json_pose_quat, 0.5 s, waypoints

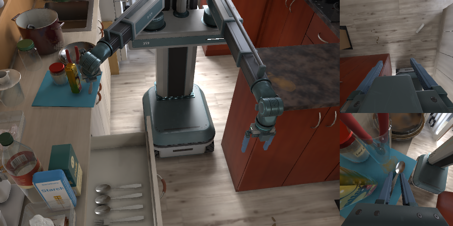R 354 -483 217, -55 -16 -82, -29 96 0, 20. L 793 169 174, 0 0 -100, 0 -100 0, 80. Camera 1417 -270 1125, -66 10 -74, 13 99 2
{"right": {"position": [0.354, -0.483, 0.217], "rotation": [0.295, 0.138, -0.944, 0.044], "gripper": 0.020}, "left": {"position": [0.793, 0.169, 0.174], "rotation": [0.000, -1.000, 0.000, -0.001], "gripper": 0.080}}

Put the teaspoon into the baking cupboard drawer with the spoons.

{"right": {"position": [0.354, -0.483, 0.210], "rotation": [0.296, 0.139, -0.944, 0.044], "gripper": 0.000}, "left": {"position": [0.793, 0.170, 0.167]}}
